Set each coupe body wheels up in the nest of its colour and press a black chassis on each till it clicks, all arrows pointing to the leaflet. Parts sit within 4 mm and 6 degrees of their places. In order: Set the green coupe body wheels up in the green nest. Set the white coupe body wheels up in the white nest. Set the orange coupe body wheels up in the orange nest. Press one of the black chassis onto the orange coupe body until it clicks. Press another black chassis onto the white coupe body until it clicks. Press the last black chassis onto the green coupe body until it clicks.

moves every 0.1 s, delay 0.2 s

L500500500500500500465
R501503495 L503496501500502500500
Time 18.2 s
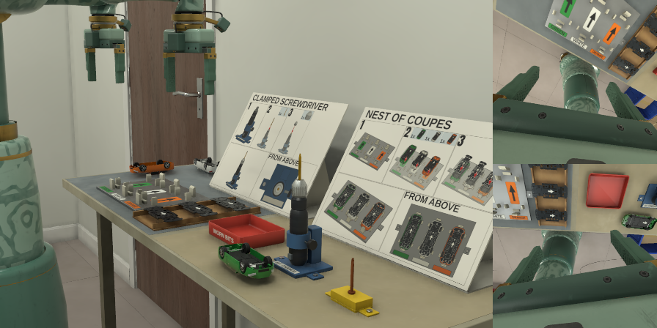C511 R470526581501600500573500432110e425467524 L411525648500600500572500431110e351464608

R503508487 L509491503500506500500
R505517476 L518483505500514500500
R508526464 L526473507500523500500
R509525464 L531469509500529500500
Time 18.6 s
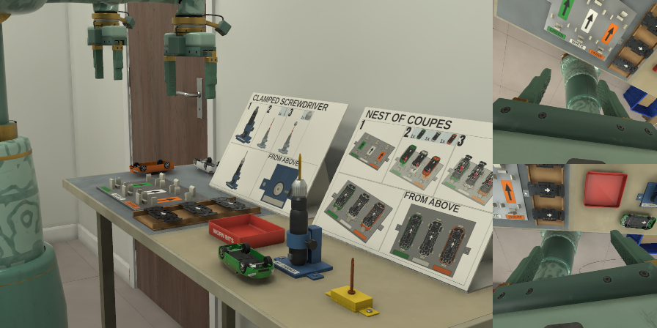C511 R471530576501600500573500432110e425467519 L415521650500600500564500423075e355463610

R507518474 L532469509500532500500
R503510485 L532468510500532500500
L531468511500530500500
R500500500 L526473509500524500500
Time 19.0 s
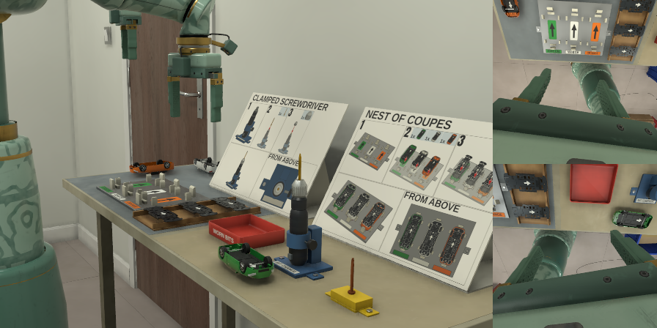C511 R474539564500600500573500432110e427467511 L428509653500600500528500404075e363458617

L518481506500515500500
L510489503500507500500
hold
R499499500 L500499500
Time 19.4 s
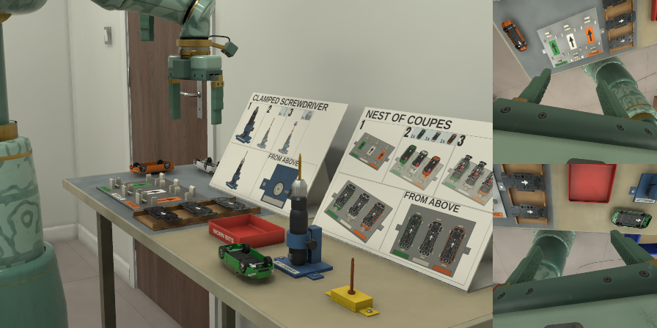C511 R474539563501600500573500432110e427467510 L438499656500600500497500400075e373450624

hold
hold
B500500498
B500498491
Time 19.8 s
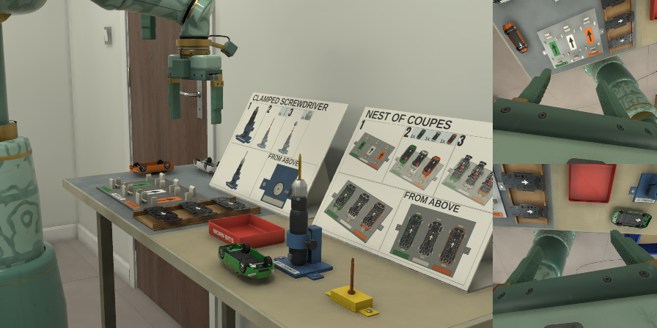C511 R474539563501600500573500432110e427467510 L438498657500600500497500400075e374449624

B500497482
B500496473
B499494464
B499492457
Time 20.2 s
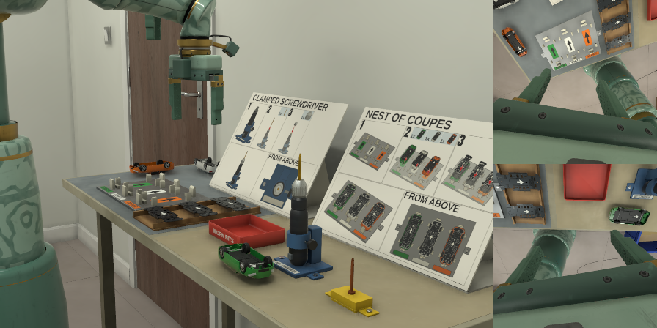C511 R475539557501600500569500428110e425467506 L444498652500600500492500400075e378449623

B499491449
B499491443
B499490437
B499489431
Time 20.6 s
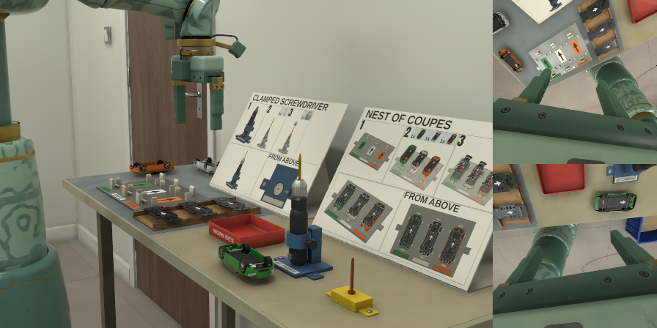C511 R477539538501600500557500418110e420467495 L461498636500600500476500403075e391449618

B498488427
B498487424
B498487422
B498487421
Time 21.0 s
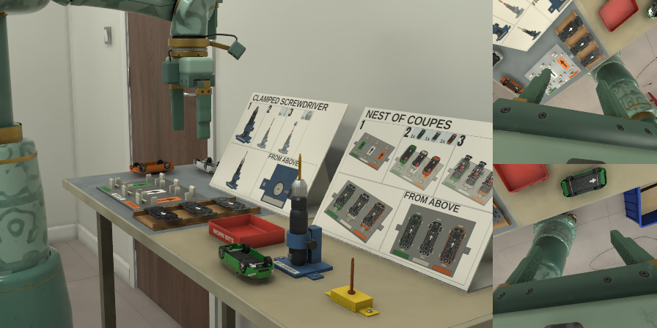C511 R474539510501600500538500407110e409467481 L480498610500600500455500411075e408449607

B498486420
B498487421
B498487423
B499488427
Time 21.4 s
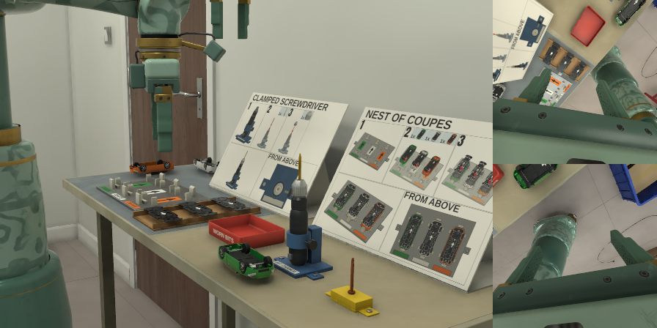C511 R463539481501600500514500401110e393467469 L494498576499600500435500424075e423449592

B499488430
R500499501500500501500 B499489434
B499490440
R499500501 B499491446
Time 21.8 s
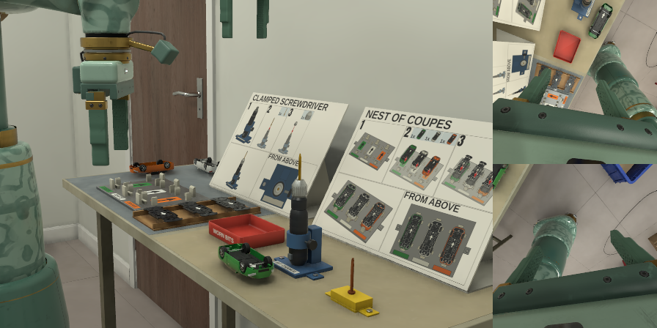C511 R450539461500600500494500400110e381467463 L498498548500600500421500438075e431449579

B499492453
B499494462
B499495469
B500496478
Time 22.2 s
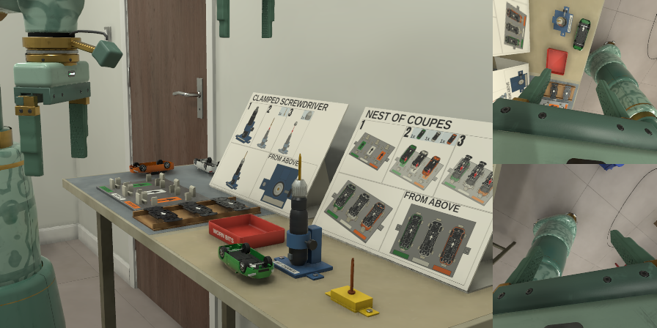C511 R435539445500600500477500403110e366467459 L498498523500600500412500453075e438449562

B500498487
hold
hold
B500500500
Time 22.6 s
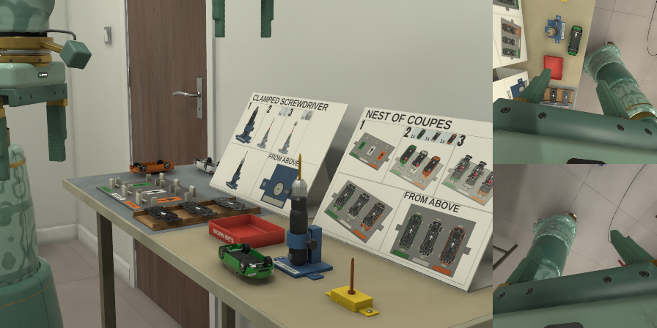C511 R431539441500600500473500404110e362467459 L497498516500600500410500457075e439449559

hold
L499503499
R500499500e498507501 L500506499e500506500
R500499500e498511502 L500509500e500511499
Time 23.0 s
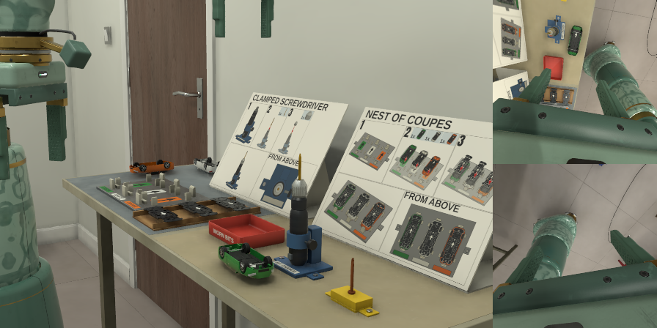C511 R431539442500600500473500404110e362467459 L497499516500600500410500457075e439449559

Re498513503 L500511501e500513499
Re498514503 L500512501e500514500
Re498517503 L499515500e500517500
Re499518504 L499517500e500518500
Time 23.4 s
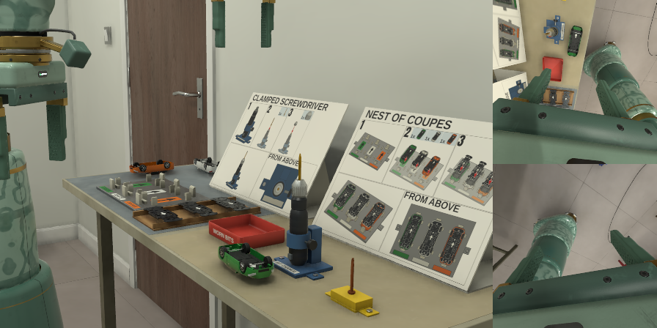C511 R431539442500600500473500404110e361473460 L497504516500600500410500457075e439454559

Re500519505 L500519500e500519500
R500499500e500520505 L500519500e500519500
Re501520505 L500519500e500520500
Re502521506 L500520500e500520500
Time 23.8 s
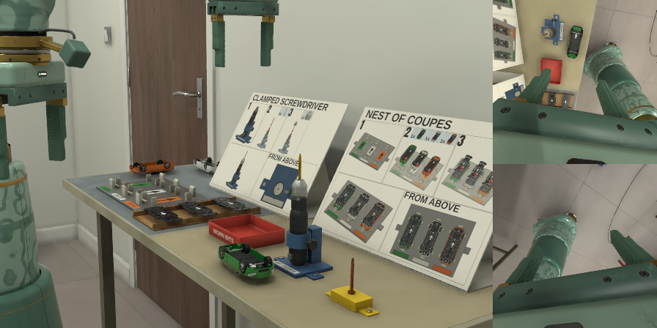C511 R431539442500600500473500404110e361479461 L497511516500600500410500457075e439461559

Re503521507 L500520500e500520500
Re504521508 L500520500e500520500
R500500500e505521508 L500519501e500520500
Re506520509 L499517501e500520500
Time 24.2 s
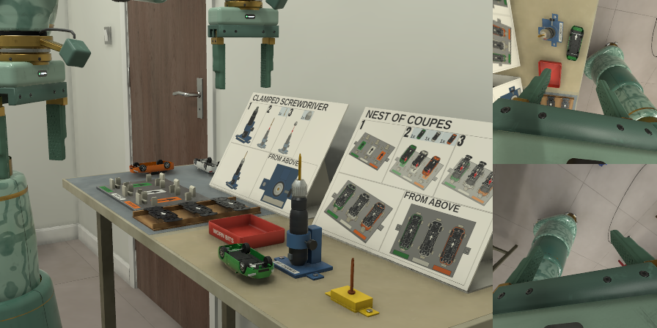C511 R431538442500600500473500404110e361488464 L497520516500600500410500457075e439470559

Re507518509 L499515500e500517500
R500500500e506514507 L500512500e500514499
R500501500e505511506 L500510500e500511499
Re504508505 L500508500e500508500
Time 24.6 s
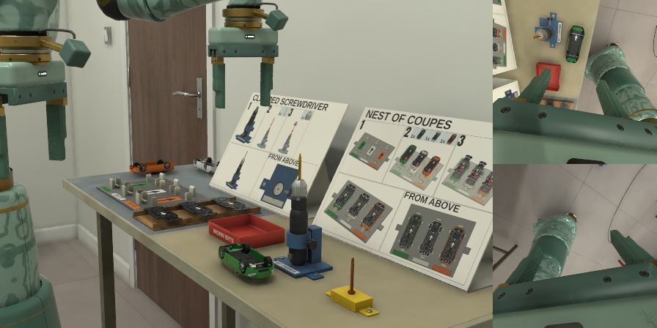C511 R431539442500600500473500404110e364498468 L497529516500600500410500457075e439480558

L499505500e500505500
L500502500e500502500
hold
hold
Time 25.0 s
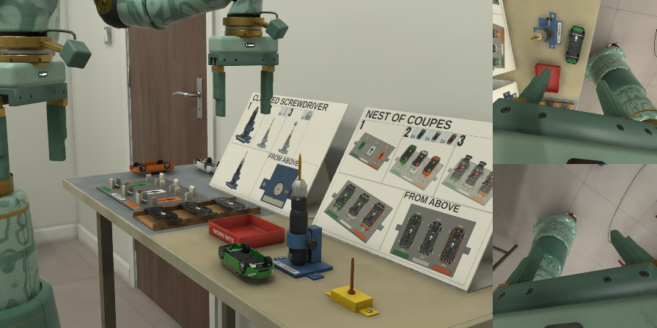C511 R431539442500600500473500404110e366500470 L497531516500600500410500457075e439482558

L499500500
R499502500 L499502500
R499507500e500507500 L499507500e500507500
R500513500e501514501 L500513501e500514500
R500517500e501519501 L500518501e500519500
R500521500e499520499 L500521500e501520501
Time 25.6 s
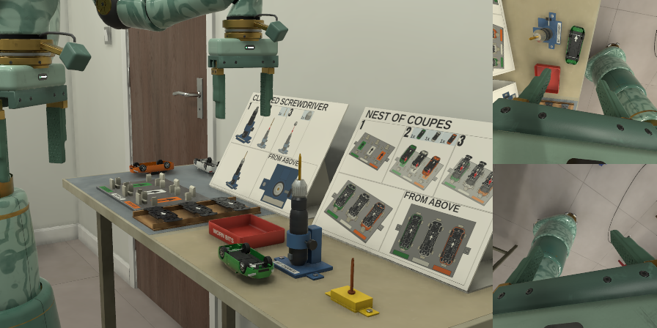C511 R431540442500600500473500404110e366502470 L497532516500600500410500457075e439483558

R500526500e497520496 L500525500e501521501
R500523500e498520497 L500523500e501520500
R499519501e500520500 L500520500e500520500
R499519501e500520501 L500519500e500521500
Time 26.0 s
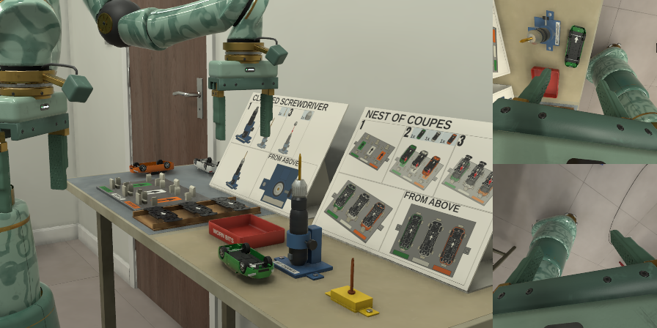C511 R431550442500600500473500404110e365510469 L497542516500600500410500457075e439492559

R500520500e500520500 L499520500e500521500
R500519500e501520500 L499519500e500521500
R500519500e501520500 L500519500e500521500
R500520500e500520500 L500520500e500521500
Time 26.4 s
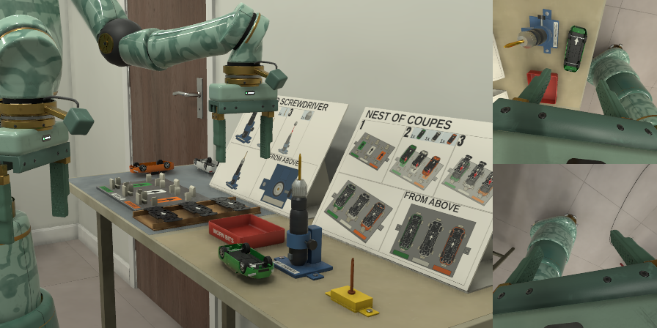C511 R431560442500600500473500404110e365521469 L497553516500600500410500457075e439504559

R500519500e501520500 L500519500e500521499
R499519500e501520500 L500519500e500521499
R500519500e501520500 L499520501e500521500
R500520500e501520500 L499520501e500521500
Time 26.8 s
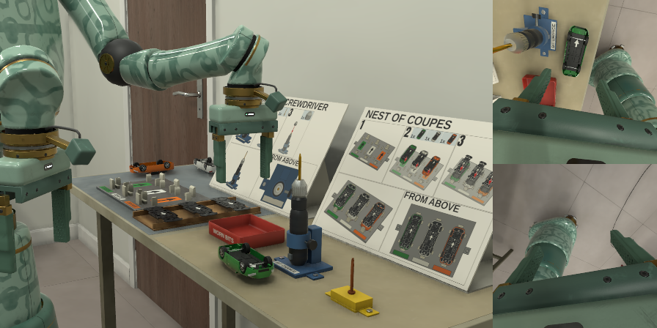C511 R431568442500600500473500404110e365528469 L497560516500600500410500457075e439511559

R500518501e501520501 L500518500e500521499
R499520501e500520500 L500520500e500522499
R499519500e500520500 L500519500e500522499
R500519500e501520500 L499519500e500522499
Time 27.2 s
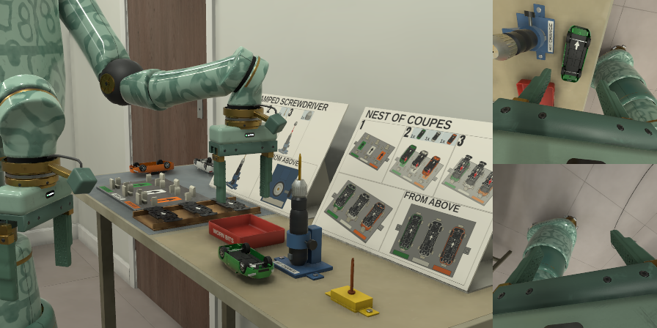C511 R431578442500600500473500404110e365539469 L497570516500600500410500457075e439523559

R500518500e502520501 L499518500e500522499
R500514500e503520503 L500514500e500521498
R500509500e504515504 L500509500e500516497
Re502507502
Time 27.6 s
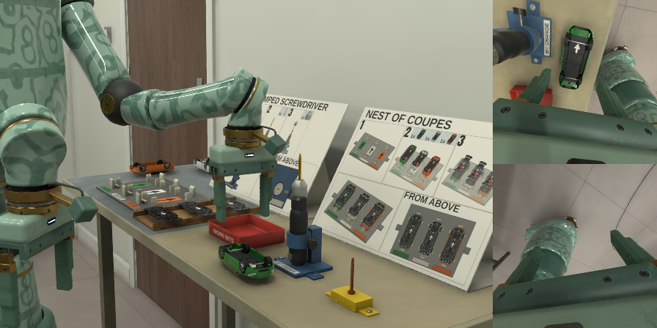C511 R431586442500600500473500404110e366548470 L497579516500600500410500457075e439533558

hold
hold
hold
hold
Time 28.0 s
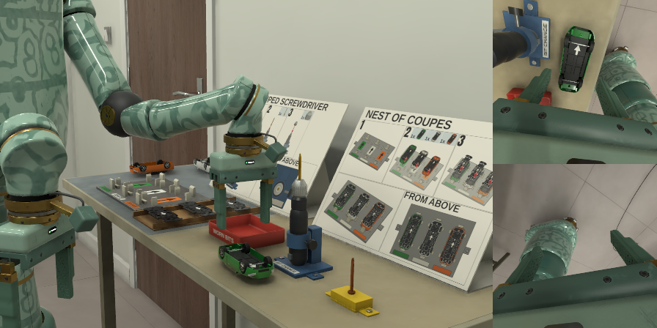C511 R431588442500600500473500404110e366550471 L497580516500600500410500457075e438535557

L501510500
L501521500500499500500
L501531500
L502536500500499499500
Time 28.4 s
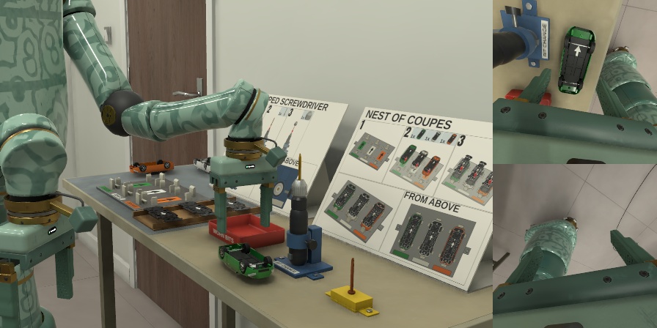C511 R431588442500600500473500404110e366550471 L497583516500600500410500457075e439535558

L501529500
L500517500499500500475
L500508500
hold
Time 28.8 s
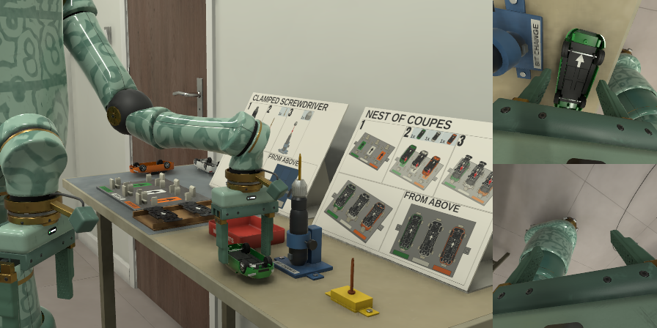C511 R431588442500600500473500404110e366550470 L498596516500600501410500456075e441534561

hold
hold
hold
L500489500
L499477502500499499500
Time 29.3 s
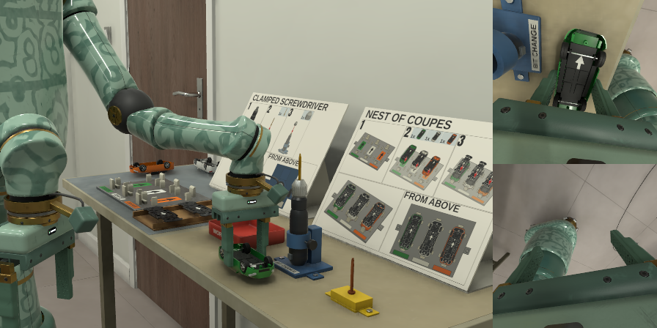C511 R431588442500600500473500404110e366550470 L498598516500600500410500456055e442534561

L495467508500497500500
L490463519500494500500
L483470538501489500500
L476482555501485501500e463520511
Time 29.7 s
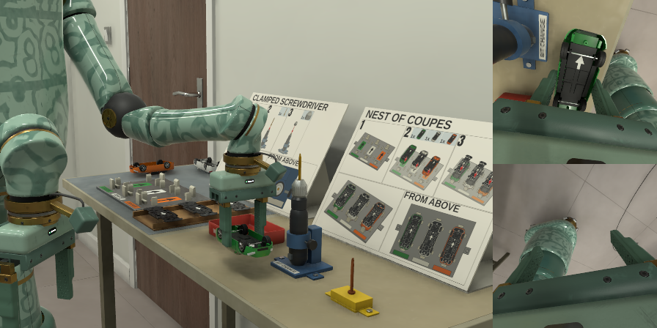C511 R431588442500600500473500404110e366550470 L496587519500600499412500453055e438536561

L473492563501484501500e464520521
L472498564501483501500e464517522
L472501564501482501500e464513521
L472501564501481500500e466510520
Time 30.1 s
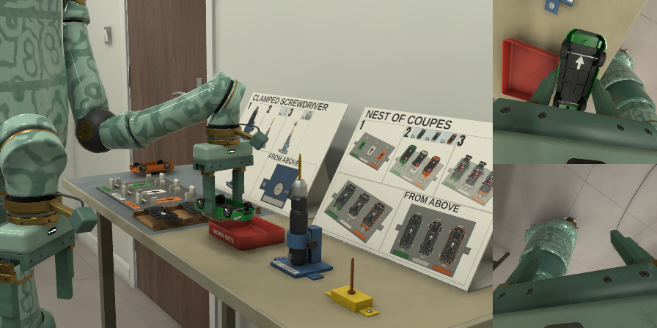C511 R431588442500600500473500404110e366550470 L486580542501600499424500435055e424544567

L471501563501481500500e468507520
L471501563501481501500e470505517
L472501563501480501500
L472501563500479501500
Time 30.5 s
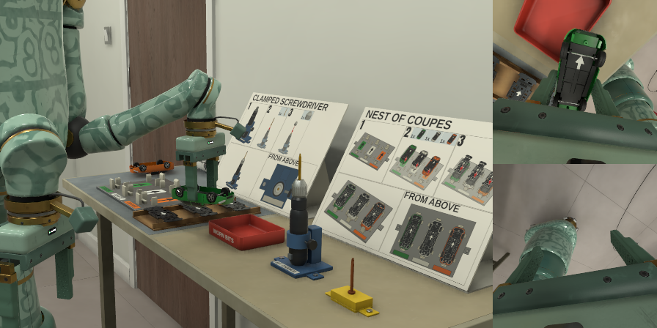C511 R431588442500600500473500404110e366550470 L473580574501600500449500414055e405550578

L472501563500479500500
L471501564501479500500e480499520
L471500564501479501500e483499522
L472500563501479501500e487498522
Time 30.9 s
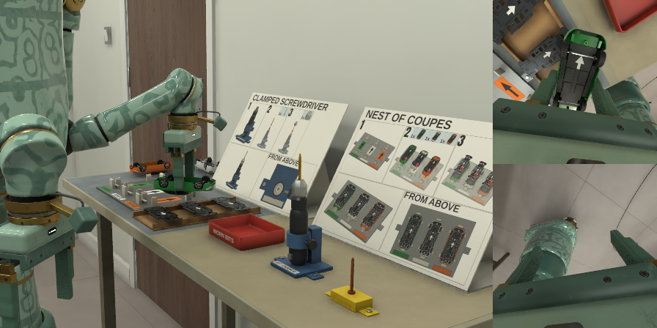C511 R431588442500600500473500404110e366550470 L461581602500600499479500402055e395550585

L472501562501480500500e488497522
L472500563501481500500
L472500563500482500500
L472500563500482500500
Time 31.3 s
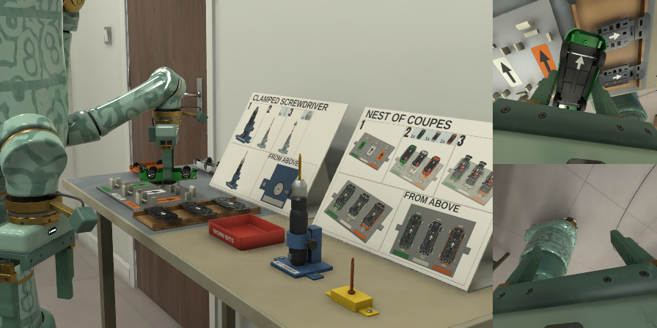C511 R431588442500600500473500404110e366550470 L449581630500600500510500400055e390549596

L472500562501483500500
L472500562501484500500e498492529
L473500561501486500500
L475500557501488500500
